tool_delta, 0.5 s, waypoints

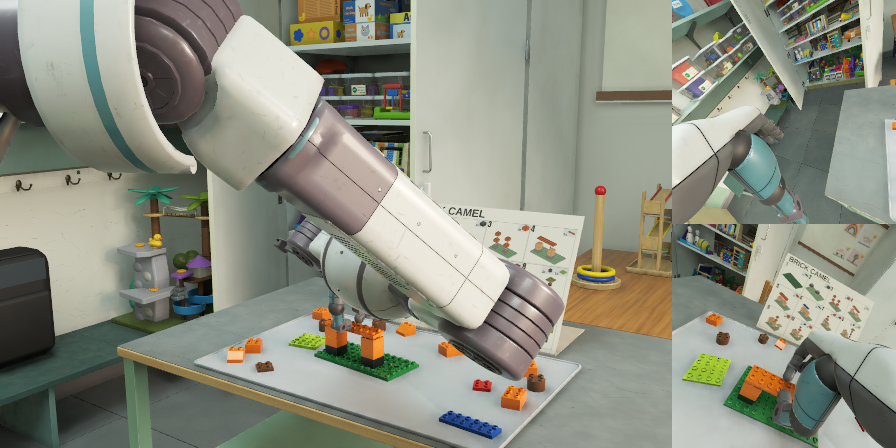R 31 444 1301, 0 99 16, 70 -11 70, 7, tips 25 38 133, 27 76 136, 9 55 80. L -436 57 1384, 0 100 0, 14 0 -99, 119, tips 22 14 152, 30 -130 154, 6 -130 154. Camera 522, 0 18 98, 100 1 0

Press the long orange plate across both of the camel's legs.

R500502501499499505493t501504498i501496498m500500500 L500500500
